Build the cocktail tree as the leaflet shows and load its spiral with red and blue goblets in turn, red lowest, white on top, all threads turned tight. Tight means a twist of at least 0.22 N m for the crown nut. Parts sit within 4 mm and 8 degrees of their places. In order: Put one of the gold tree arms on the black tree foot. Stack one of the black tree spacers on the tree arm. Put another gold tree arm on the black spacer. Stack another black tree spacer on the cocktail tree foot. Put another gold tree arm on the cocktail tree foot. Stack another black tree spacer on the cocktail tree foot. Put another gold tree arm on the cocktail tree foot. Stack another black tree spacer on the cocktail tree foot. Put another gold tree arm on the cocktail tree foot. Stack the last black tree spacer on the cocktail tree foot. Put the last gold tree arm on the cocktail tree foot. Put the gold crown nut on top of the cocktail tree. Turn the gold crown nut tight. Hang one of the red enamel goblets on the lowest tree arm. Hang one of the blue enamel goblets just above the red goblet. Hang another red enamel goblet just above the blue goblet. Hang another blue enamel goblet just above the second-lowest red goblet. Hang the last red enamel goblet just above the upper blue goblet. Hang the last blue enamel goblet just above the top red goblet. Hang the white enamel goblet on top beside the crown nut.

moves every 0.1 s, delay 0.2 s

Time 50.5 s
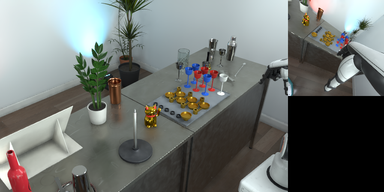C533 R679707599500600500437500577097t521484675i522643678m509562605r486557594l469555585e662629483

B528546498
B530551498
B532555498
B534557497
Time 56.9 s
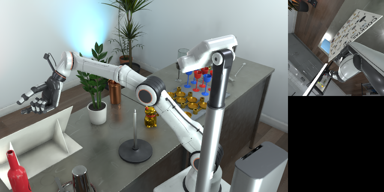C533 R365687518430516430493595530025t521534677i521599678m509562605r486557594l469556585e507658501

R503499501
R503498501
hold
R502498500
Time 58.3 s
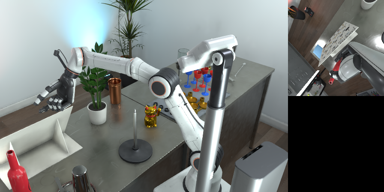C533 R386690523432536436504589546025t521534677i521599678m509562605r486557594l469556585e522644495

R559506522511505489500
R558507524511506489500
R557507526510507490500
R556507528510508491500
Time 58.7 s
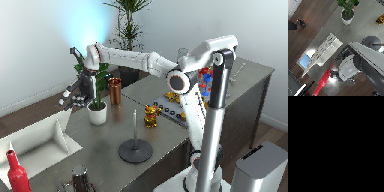C533 R411694532435556449519578560025t521534677i521599678m509562605r486557594l469556585e538635488

R554508530509509492500
R553508532509510492500
R552508534509512493500
R551508536509512493500
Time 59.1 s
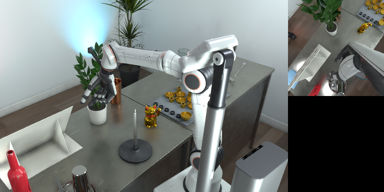C533 R438698547437570468537564567025t521534677i521599678m509562605r486557594l469556585e553630480

R549508537509512494500
R547509539508512495500
R546509541509512495500
R545508542509512495500
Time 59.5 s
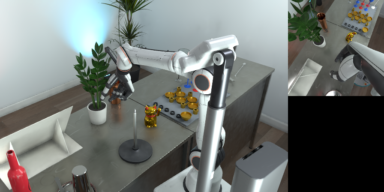C533 R456702561438577485551554567025t521534677i521599678m509562605r486557594l469556585e559630477

R543508542509511495500
R543509544509510495500
R543511545509509495500
R542511544509508495500
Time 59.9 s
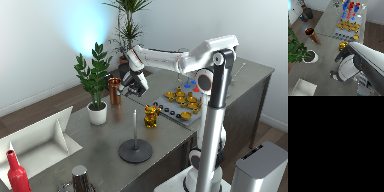C533 R478707583442581507566541563025t521534677i521599678m509562605r486557594l469556585e561629476

R541512544508506494500
R541513544508504493500
R542515544508502492500
R542517543508500492500
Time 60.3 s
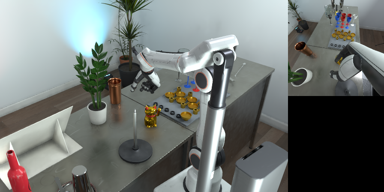C533 R496712603449584521574530561025t521534677i521599678m509562605r486557594l469556585e559630481

R541518541507498491500
R540520539506497490500
R536521534505496490500
R532521529504495490500
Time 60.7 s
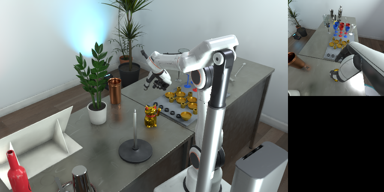C533 R512719620458587527575517564025t521534677i521599678m509562605r486557594l469556585e558631488

R526518522503496491500
R520514516502497493500
R511507509502498496500
R504501503
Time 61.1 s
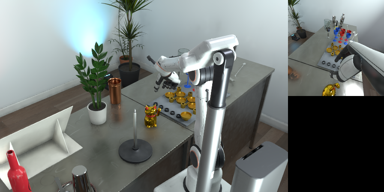C533 R527729633469591527571503571025t521534677i521599678m509562605r486557594l469556585e556634499

hold
hold
hold
hold
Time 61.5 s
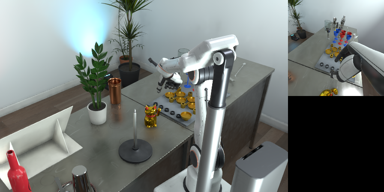C533 R529730635471591528570501572025t521534677i521599678m509562605r486557594l469556585e556634499

R500499499
R499499498
hold
hold
hold
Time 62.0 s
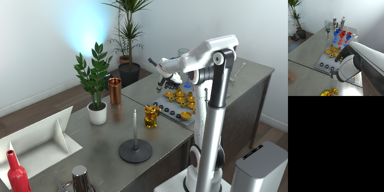C533 R529730635471591528570500571025t521534677i521599678m509562605r486557594l469556585e556634499

B500497500
B502490500
B504479500
B505467500
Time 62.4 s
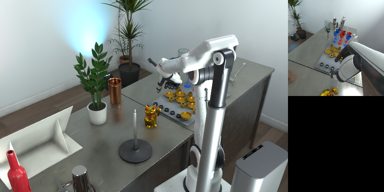C533 R529730635471591528570500571025t521534677i521599678m509562605r486557594l469556585e558634500

B506457501
B508449501
B509443501
B510439500
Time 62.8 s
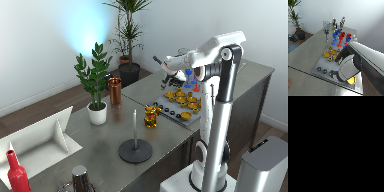C533 R540730647471591529570500571025t521534677i521599678m509562605r486557594l469556585e570634513

B510436500
B510436501
B510437501
B510440501
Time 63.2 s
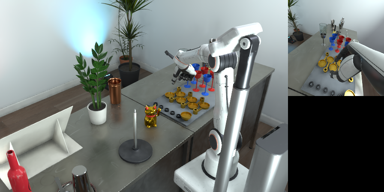C533 R556730664471591528570500572025t521534677i521599678m509562605r486557594l469556585e584634528

B508447501
B507453500
B506462500
R500499498 B504473500
